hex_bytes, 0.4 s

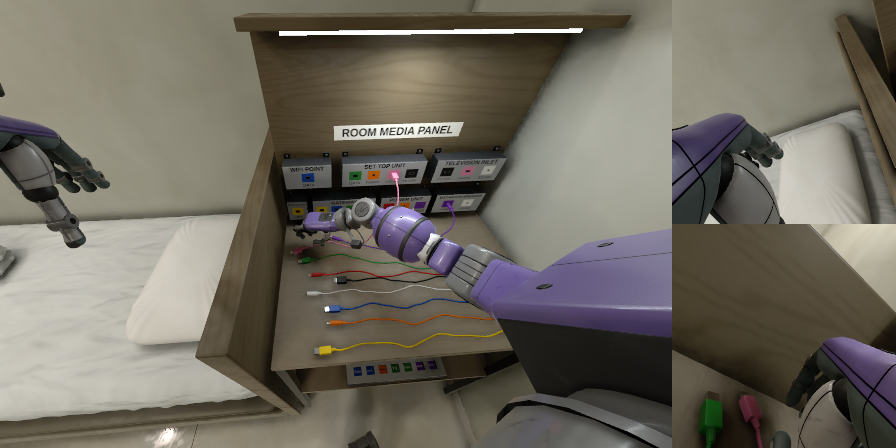R -87 542 455, -38 92 11, -90 -39 18, 15, tips 17 26 106, 17 68 108, 6 43 75, -10 40 66. L -321 189 217, 0 100 0, 45 0 -89, 96, tips 15 12 123, 21 -106 124, 4 -106 125, -13 -107 122. Base. Head -27 46. Camera 1376, 0 72 70, 100 0 0

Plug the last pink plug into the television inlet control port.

8367DB83A853946B6AD83800800800800800800800800800800800800800800800800800800000800800800800800800800800800800800800800800800800800
